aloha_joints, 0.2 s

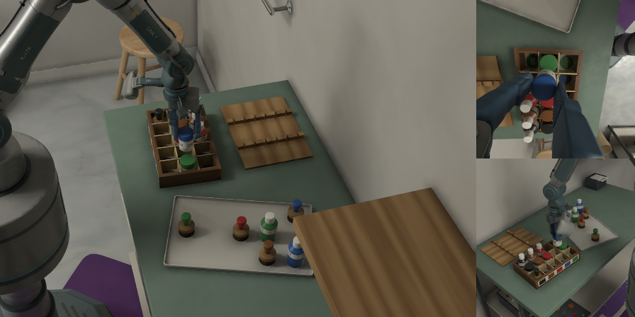R joints 6 35 115 -2 30 -58, 517 -57 140, -1 -2 -100, -80 59 -1, 41. Torso joints 277. Base. Camera -155 -1238 1432, 42 56 -72, 82 -57 4
[0.108, 0.609, 2.005, -0.034, 0.529, -1.014, 0.45, 0.277, 0.000, 0.000, 0.000]

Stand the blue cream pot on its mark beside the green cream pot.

[0.071, 0.647, 1.993, -0.018, 0.501, -0.990, 0.42, 0.277, 0.000, 0.000, 0.000]
